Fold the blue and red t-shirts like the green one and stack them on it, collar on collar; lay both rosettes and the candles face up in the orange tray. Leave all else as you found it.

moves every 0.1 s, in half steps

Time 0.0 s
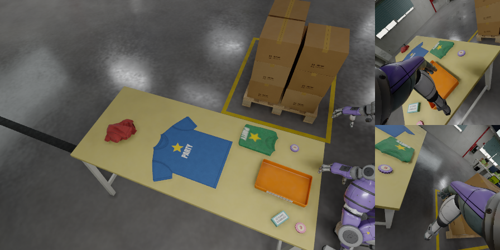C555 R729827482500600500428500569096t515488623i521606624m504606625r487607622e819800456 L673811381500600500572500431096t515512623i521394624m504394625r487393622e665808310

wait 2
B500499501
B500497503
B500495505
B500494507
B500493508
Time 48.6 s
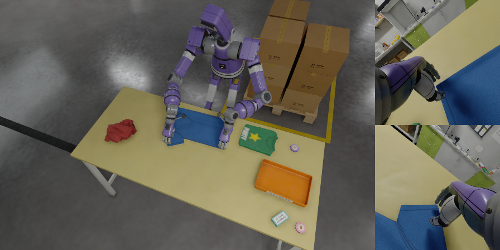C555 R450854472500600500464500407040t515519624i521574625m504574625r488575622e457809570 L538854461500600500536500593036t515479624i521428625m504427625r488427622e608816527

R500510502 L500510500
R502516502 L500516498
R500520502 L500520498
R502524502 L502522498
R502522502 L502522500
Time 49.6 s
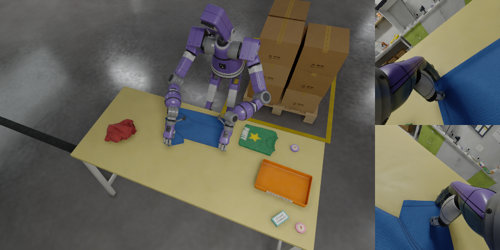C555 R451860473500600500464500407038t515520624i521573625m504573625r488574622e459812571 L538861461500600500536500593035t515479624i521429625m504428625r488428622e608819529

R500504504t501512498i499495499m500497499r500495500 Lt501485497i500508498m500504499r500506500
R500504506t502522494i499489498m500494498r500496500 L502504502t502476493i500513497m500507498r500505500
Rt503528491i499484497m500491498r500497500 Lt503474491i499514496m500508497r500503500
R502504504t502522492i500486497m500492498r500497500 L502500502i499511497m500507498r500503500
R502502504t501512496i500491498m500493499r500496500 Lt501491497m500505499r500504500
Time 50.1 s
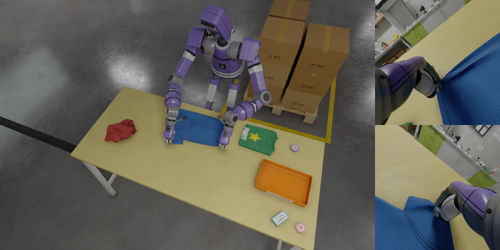C555 R451861474500600500464500407001t517546618i520560623m504564623r488567622e458812572 L538861462500600500536500593002t517456619i520440623m504437623r488435622e608819529

Rt500505499i500494499m500496500r500495500 L502500502t501494499i500507499r500504500
R500500502t500503500m500497501r500495500 L500500502m500503500r500504500
R502502504t499501501i500495499r500495500 L502500502m500503500r500504500
R502502504t499500501r500496500 Lt500495498i500508498m500504500
Ri500496499m500498500r500497500 L502502504t500495499r500503500
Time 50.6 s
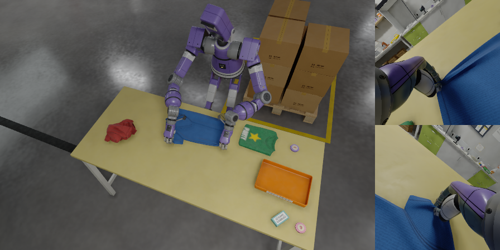C555 R451861475500600500464500407000t516545620i521559623m504560623r488560622e458813572 L539861462500600500536500593001t517457620i521441624m504440624r488441622e609819529

R500502502t500502500i500495499r500497500 Lt500492497i500509497m501504499
R500502504t500505499i500494499m500498500 L500502504t501489496i500510497m501505499r500502500
R502502504t501509497i500492498m500497500 Lt501485494i499513496m500506498
R502502504t502514493i499488496m500495498r500499500 L502502504t501482492i499515495m500507498r500501500
Rt502517492i499486495m500494498r500498500 Lt502481491i499516494m500508497r500502500
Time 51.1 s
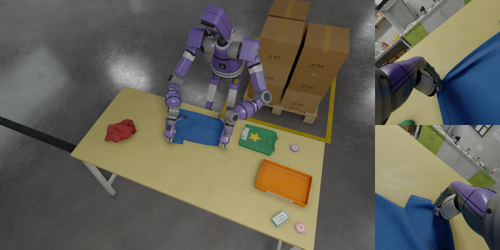C555 R451861475500600500464500407000t516546621i521559624m504556623r488557622e458813573 L539861463500600500536501593000t517456621i521441625m504441625r488444622e609819530

R500502504t502519491i499485494m500494498 L502502502t502480490i499517493
R500504504t502519490i500484494r500498500 Lt502479490m501509497r500502500
R500504504t503520490i500483494m500495498r500498500 L502504504i499518493e504496498
R502504504m501495498 Lr500501500
Rt502520489i498483493m501495498 Lt502478489i500519493m500509496r500502500
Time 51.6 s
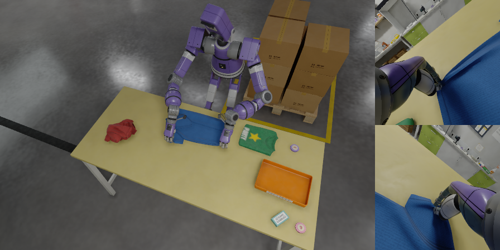C555 R452861476500600500464500407000t517546621i522559625m504554623r488554622e457814574 L539861464500600499536501593000t517456621i520441625m505442625r488446622e610818529

Rt502521489i498482493m500494498r500499500
Li499519492m500510496
Rr500499500 Lt502477489
Rr500499500 Li499519492
Ri498481493m501495498r500499500 Li500520492r500501500
Lt502477488
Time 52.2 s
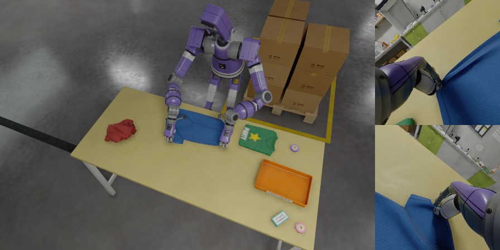C555 R451861476500600500464500407000t517546621i522558625m504553623r488553622e457814574 L539861464500600500536500593000t517456622i520442625m504443625r488448622e610818529

Rt502522489r500499500
Rm501494497 L500504500t503476488
R502502502500500500500t502523488i497481492r500499500 L500502500m501510496
R504494506498500502500e487500511 L502498502498500500500
R507484512496498502500 L504492506496500502500r500501500
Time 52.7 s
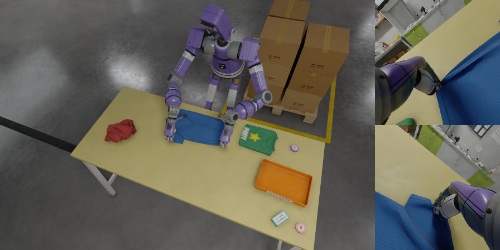C555 R452860477499600499464498407000t517546621i522558626m505553624r488552622e456814575 L539860464500600499536501593000t516456622i516442625m504443626r488448622e610819530

R509472521492498502500 L504486508492500504500m500510495
R511466525490500503500 L503480510490500503500i503521492
R510466529490502503500 L503480510490500503500
R510468529492500504500 L505484510492500504500m501510495
R512470533492500504500 L505488510490500503500t504475487r500501500
